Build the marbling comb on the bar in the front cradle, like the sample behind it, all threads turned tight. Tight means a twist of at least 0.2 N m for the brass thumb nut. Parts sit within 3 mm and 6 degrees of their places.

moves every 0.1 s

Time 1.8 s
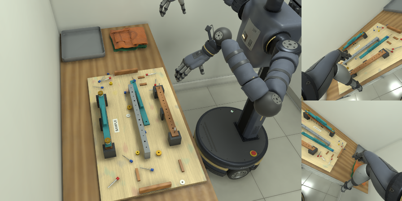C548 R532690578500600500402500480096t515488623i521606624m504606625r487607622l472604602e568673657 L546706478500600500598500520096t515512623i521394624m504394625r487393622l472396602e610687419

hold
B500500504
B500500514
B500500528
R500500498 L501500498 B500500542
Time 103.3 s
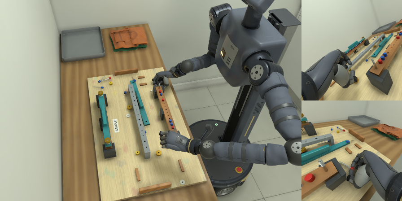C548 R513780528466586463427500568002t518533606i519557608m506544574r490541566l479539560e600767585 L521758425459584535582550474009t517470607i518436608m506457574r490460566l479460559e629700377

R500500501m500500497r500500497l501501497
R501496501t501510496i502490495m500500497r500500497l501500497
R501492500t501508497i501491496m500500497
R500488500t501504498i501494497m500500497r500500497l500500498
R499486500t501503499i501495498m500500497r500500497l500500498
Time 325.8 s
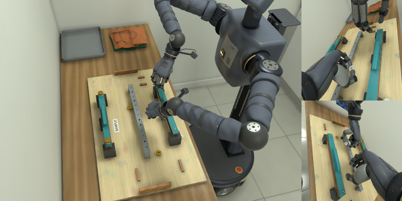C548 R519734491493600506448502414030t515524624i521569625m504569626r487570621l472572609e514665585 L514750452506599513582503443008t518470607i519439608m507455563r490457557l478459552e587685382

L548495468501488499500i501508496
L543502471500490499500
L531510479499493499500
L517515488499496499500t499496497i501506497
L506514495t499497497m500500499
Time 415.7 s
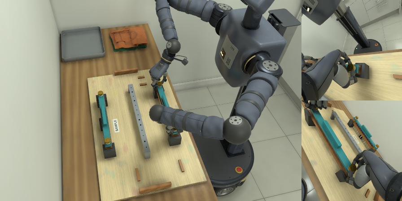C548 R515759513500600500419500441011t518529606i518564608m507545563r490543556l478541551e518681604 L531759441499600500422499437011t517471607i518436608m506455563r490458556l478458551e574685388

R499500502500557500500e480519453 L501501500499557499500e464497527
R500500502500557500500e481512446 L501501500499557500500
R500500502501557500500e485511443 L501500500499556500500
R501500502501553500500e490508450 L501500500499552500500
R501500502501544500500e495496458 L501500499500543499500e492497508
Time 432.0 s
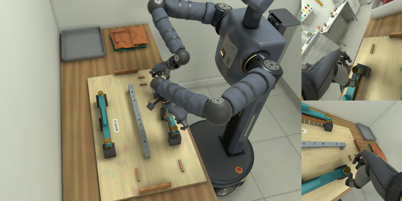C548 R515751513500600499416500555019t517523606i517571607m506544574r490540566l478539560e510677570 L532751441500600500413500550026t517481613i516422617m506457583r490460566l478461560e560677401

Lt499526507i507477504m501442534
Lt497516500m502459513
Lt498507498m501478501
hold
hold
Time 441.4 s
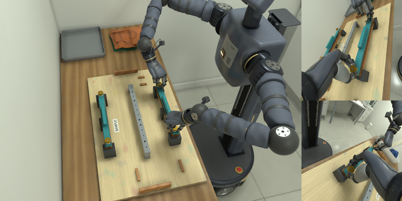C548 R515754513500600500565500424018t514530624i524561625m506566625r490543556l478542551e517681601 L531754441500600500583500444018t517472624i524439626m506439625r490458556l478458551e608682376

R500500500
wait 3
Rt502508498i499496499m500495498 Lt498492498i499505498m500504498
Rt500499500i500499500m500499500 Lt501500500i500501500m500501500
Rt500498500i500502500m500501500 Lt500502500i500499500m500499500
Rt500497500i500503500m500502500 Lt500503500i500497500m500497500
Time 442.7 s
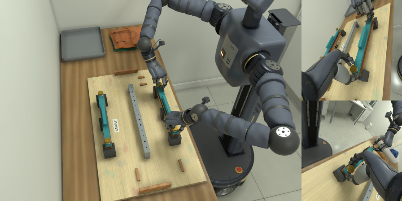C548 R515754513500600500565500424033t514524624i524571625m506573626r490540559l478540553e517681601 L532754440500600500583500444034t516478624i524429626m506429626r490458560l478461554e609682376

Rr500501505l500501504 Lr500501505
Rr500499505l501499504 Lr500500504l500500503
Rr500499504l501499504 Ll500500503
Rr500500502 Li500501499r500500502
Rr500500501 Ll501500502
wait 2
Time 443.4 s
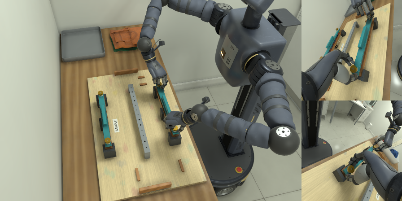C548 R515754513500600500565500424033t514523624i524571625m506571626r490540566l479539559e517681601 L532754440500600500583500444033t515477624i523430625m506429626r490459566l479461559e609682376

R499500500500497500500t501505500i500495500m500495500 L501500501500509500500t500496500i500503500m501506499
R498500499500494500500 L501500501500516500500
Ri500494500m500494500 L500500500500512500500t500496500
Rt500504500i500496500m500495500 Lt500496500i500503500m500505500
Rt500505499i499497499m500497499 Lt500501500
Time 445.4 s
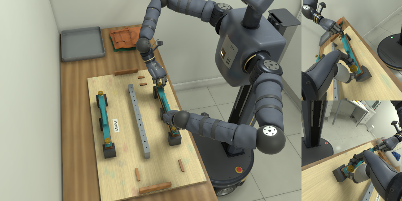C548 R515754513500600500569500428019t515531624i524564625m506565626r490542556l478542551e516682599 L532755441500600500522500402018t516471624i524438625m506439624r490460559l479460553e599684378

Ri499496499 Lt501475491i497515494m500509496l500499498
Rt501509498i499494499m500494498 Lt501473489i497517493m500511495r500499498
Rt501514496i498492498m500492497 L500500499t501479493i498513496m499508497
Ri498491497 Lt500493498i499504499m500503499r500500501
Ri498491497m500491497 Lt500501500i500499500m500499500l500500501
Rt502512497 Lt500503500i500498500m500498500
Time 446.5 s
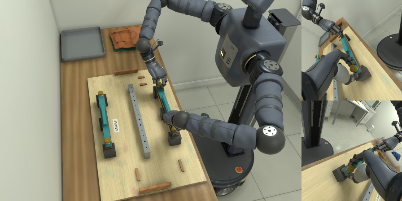C548 R515754513500600500569500428018t515531624i524564625m506565626r490543556l478542551e516682599 L532755440500600500521500402032t516477624i524430625m506431625r490460561l478459554e599684378

Rt501508498 Lr500500504l500501503
Ri499495499m500495498
L500500501m500500501l500500502
Rt501509498i499494499 Lr500500502
hold
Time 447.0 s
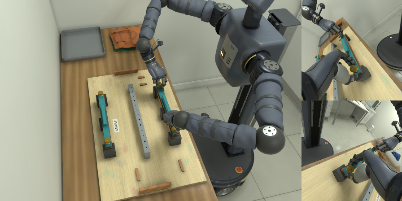C548 R515754513500600500569500428019t515531624i524564625m506565626r490543556l478542551e516682599 L532755440500600500521500402033t515477624i524429626m506429625r490460565l478461558e599684378

Ll501500501
Rt501507498i499495498
Rt501506499m500496499
Rt501508498i499494498m500495498r500500501l500500501 L500500500500498500500t500497501i500505500m500505500
Rt502518494i498490497m500490496r500499502l501499501 L501499500500490500500i500506500m500506500e507496499
Rt503528489i497485495m500485494r500499501e500496499 L501499500500483500500t500496501i500506500m500506500
Rm500485494 L501499500500487500500t500495500i500504500
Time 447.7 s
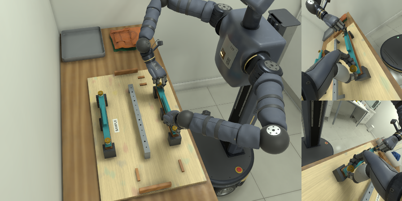C548 R515754513500600500569500428017t515532624i524564625m506564625r490542557l479541552e516681599 L532754440500600500536500407024t515474625i524435626m506435626r490460566l479461559e601682378

Rt503528489i497484495r500501499l500501499 Lt500492498i499504499m500504498r500500499
L500500500t501487496i499507498m500507497r500500497l500500497
R500499500500501500500t504528488 Lt501489497i499506498
R500499500500508500500 Lr500500497
R500500500500516500500 Lt500493498i499504499m500505498r500500497l501500498
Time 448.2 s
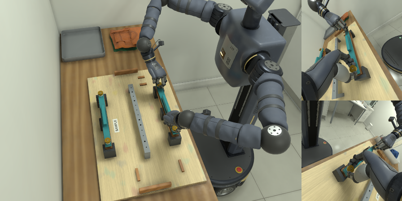C548 R515754513501600500563500422017t515532624i524563625m506564626r490543556l478542551e516680600 L532754440500600500537500407019t516471624i524437625m506436625r491460563l479461557e602682377

R500500500500520501500 Lm500504499l501499498
R500499500500521501500 Li499503499r500500497l500500498
R500500500499521500500e506488508 Li500503499r499500497l500500498
R499500500499521500500 Ll500500498
R499500500500521500500 Lr500499498
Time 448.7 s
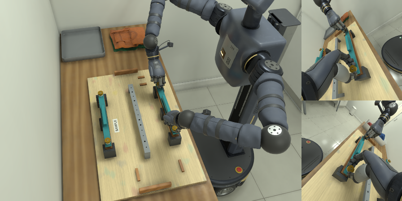C548 R515754513500600499529499404017t512532624i524563625m506565626r490543556l478542551e520675606 L532754440500600500537500407020t515471624i524437625m506436625r490460559l479460553e602682377

R499500500500519500500 Lt500493499l500499499
R499500500500512500500t508528489m499484493 Ll500499499
Re501498501 Lt500492498m500505498r499499499
Rt510528488 Ll500499499
Lt500493498m500504498r499499499
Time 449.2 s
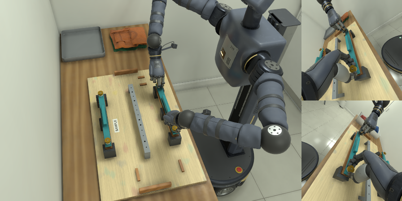C548 R515754513501600499516499401017t511532624i524563625m505564626r490543556l478542551e521671607 L532754440500600500537500407020t515471624i524437625m506436625r490459557l478459552e602682377

R500500500500500500500 Lt500495499i499502500m500503499r500499500
Lr500499501l501501501
Rt511528488
Lr500500501
Rt510524491i497487495m500486494
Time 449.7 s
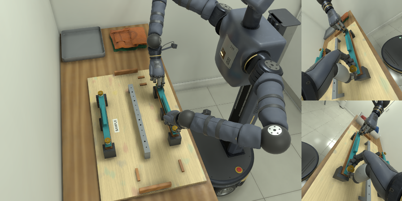C548 R515754513501600499516499401017t513532624i524563625m505564626r490543556l478542551e521672607 L532754440500600500537500407020t515472624i523437626m506436625r490458558l479459553e602682377

Rt503511497i499494498m500494498 Lt500495499i500502499r500501501l500500501
Rt499500500i500501500m500501500
Rt499498500i500502500m500502500 Lr500500501l500500501
Rt500497500i500503500m500503500
Rt500497500i500503500m500504500 Lt500494499
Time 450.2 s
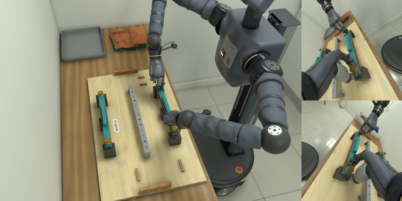C548 R515754512500600499516499401023t512529624i525566625m505567626r490543556l478542551e521672607 L532754440500600500537500407020t515472624i524437625m506436625r490458560l478459554e602682377

Rt501493500i499506500m500505500r500498503l501498502
Rt502495500i499505500r500499503l500499503
Rt503496500i499503500m501501499r500497504l501498506
Rr500499505l500499504
Rr500500504
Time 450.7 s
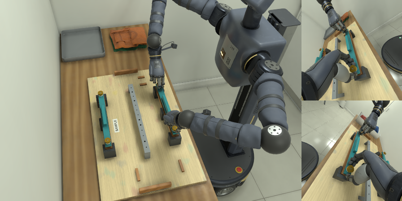C548 R515754513501600499516499401033t514523624i524571625m506571625r490540562l479540556e521671607 L532754440500600500537500407020t515472625i524437625m506436625r490458560l478459554e602682377

Rr500500504l500500502
Lt500496499
Rl500500502
Rr500500501
Li500501500l501500501
hold
Rt500501500i500497500m500498500l501499501 Lt500494499i500502500
R499500500500494501500t500504500i500495500m500496500 Lt501487497i499506499m499507498
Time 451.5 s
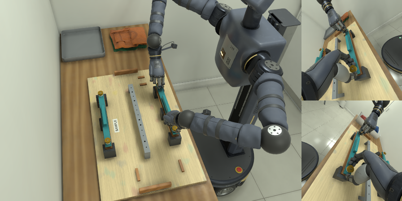C548 R515754513501600499516499401033t515523624i524570626m506570625r490540566l478539559e521671607 L532754440500600500537500407021t515472625i524437625m506436625r490458560l479459555e602682377

R499500500500486501500i500495500 Lt502480494i499509497m499510496r500500499l500500499
R499500500500487500500i500495500m500496501 Lt502477492i498510496m499512495r500499498l500500498
Rt500503501m500496501 Li498511496m500512495r500499497
Ri500499500m500497500 Ll500499498
Rt500503500 Lt501479493
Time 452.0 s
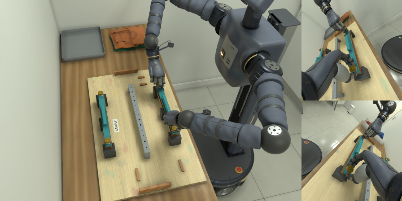C548 R515754512500600499530499405022t515528625i524566626m506564626r490540566l479539560e520676606 L532754440500600500537500407018t516470624i524438625m506437625r490457557l478459552e602682377

Ri499496499m500497499l500500499 L500499500500506500500r500500499l500499499
Ri500497500m500499500l500501500 L500499500500515500500
Rt500502500 L500500500500520500500
Ri500497499m500499499 L500500500500521500500t500476491i498513496m499514494
Rt500503500i499496499 L500499500500521500500t500473489i498514495m499515493
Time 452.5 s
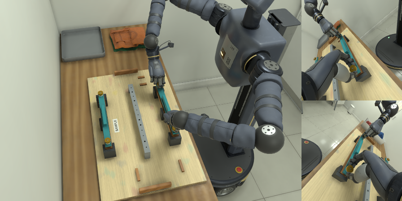C548 R515754512500600499530499405021t515529625i524565626m506564626r490540566l479540560e520676606 L532754440500600500517500401018t517470624i524438625m506437625r490457556l478458551e597683379

Rl500499500 L500499500500520500500t500470488i498515495m499516493
Ri499496499 L500500500499520500500e482499506
Rt500503499i500495498 L500500500499520500500l500500499
L500499500500514500500t499471488
Rt500504499m500498500 L500499500500506500500
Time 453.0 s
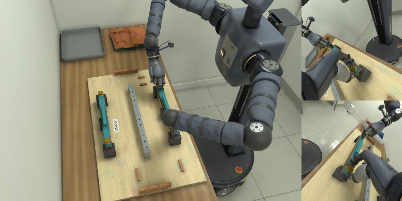C548 R515754512500600499530499405020t515529625i524565625m506564625r490540566l479539560e520675606 L532754440500600500479500402016t518469624i525438625m504438625r490457556l478458551e589684381

Ri499494499
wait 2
Rt501505499
Ri498494498 L500499501t497471488
hold
Rm500499499
Rt501506499i499493498
Lt496471488
hold
Lt497482494i498508497m501510496
Rt501506498 Lt499497499i500501499m500502499
Rt501507498i499492498m500499500 Lt500501500i500499500m500499500
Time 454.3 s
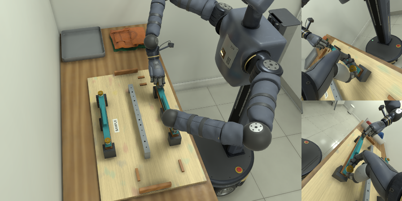C548 R515754512500600499530499405020t515529625i523564625m506563625r490540566l479539560e520675606 L532754440500600500478500402017t517470624i525438625m504438626r490457556l478458551e589684381

Lt500502500i500498500m500498500
Lt500502500i500497500m500496500
Lt499505500i500494500m500494500r500501501l500501501
Lt498506500i499493500m501494500r500501504
Ri499491498 Lt498504500m502496500l500501504
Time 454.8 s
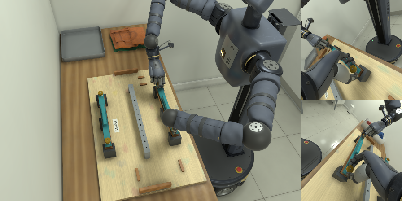C548 R515754512500600499530499405020t515529624i524564626m506564625r490540566l479539560e520676606 L532754440500600500478500403031t517477625i525431625m504430626r490459559l478459552e589683381

Rt501507499 Lr500501507l501502505
Ri499491497 Lt499500500i499499500l501501506
Ri499491497 Lr500501505
Rt501508498 Lm501500500l501500503
Ri499491497
hold
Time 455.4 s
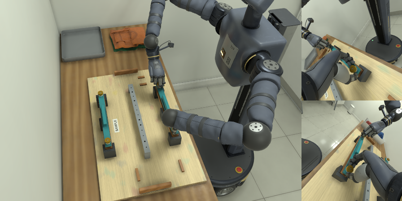C548 R515754512500600499530499405019t515530625i524564625m506564625r490540566l479539560e520675606 L532754440500600500478500403033t515477625i524429625m507429626r490460566l479461559e589683381

Rt501508498i498490497 Ll500500501
hold
Rm500498500
Rt501512497i498492498m500495499 L500500501500496500500t500494500i500504500m500506500
Rt502522493i498489497m499490496r500500497l501501498 L499500501500485500500
Rt504531487i497484494m499486493 L499500500500480500500i500504500m500506500e515496495
Rt503526490i498486495m499489494l501500497 L500499500500487500500t499499500i500504500
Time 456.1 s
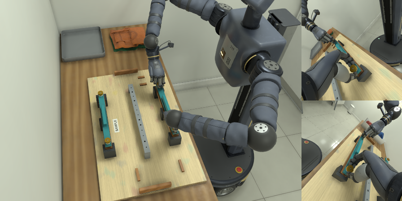C548 R515754512500600499530499405017t515531624i524565626m506562625r490540564l479539558e520676606 L532754440500600500495500400024t515473625i524433625m507435626r490460566l479461560e592683380

Rt503522492i498487496m500491496r500500497l500500497 Lt500496499i500501500m500502499
Lt501487496i499505499m499506497r500500498l500500498
R499499500500503500500r500500497l500500498 Lt502482494i499506498m499508496r500500497
R500499500500511500500t502522492r500500497l500501498 Lt501485495i499505498m499507497l501500497
R500499500500517500500 Lt501485495i499505498m500507497r500500497
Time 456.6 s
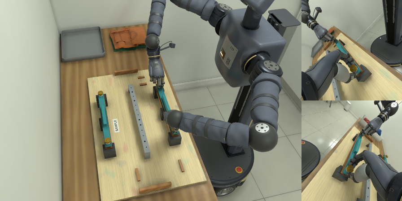C548 R514754512500600499523499403017t514531624i524564626m506562625r491540560l479540555e520675607 L532754440500600500498500400019t516470624i523436625m506437625r490460563l479461558e593683380

R501499500500520500500r499501497l500501498e504490505 Lt501488497i500504499m500506498r500500497l501499497
R500499500500521500500e504499507 Lt501485496m500507498
R500499500500521500500t507522493l500501498e503505507 Li499505499r500500497l500500498
R500499500500521500500r500501499 Ll500500498
R500500500500521500500t508525491i498487496m499488495 Lt501484495m500507497r500499497l500500498
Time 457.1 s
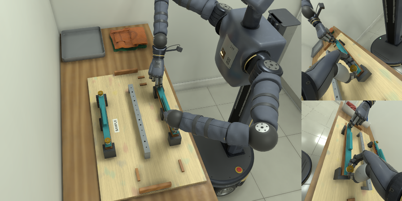C548 R515754512500600499482500402017t512531624i524563625m506563625r490541557l478541552e522674609 L532754440500600500498500400019t515471624i523436625m506437625r491460559l479460554e593682380

R499500500500518500500t508528489i498486495m499487494r500502499 Ll500499498
R499499500500510500500t509531487i498485495m499486494 Ll500499498
Ri497485494 Lr499499498
Rm500487494 Lt501485496i500504499l500499499
Lm500506498r499499499
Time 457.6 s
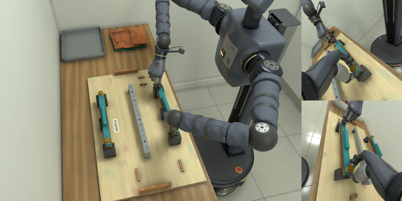C548 R515754512500600500471500404016t512531624i523563625m506562625r490543556l478541551e522676610 L532754440500600500498500400019t515471624i523436625m506437625r490458556l478458551e593682380

Rt506519494i499490497m500492497 Lt501486496r500498499
Rt501503500i500498500m500498500
Rt500499500i500501500m500501500 Lt500487496i499503499
Rt500498500i500503500m500502500 Lm499505498
Rt500498499i500504499m499504499
Rt501494499i500506500m500506500r500499501l500499501
Rt502493499m500506500r500499502l500499504
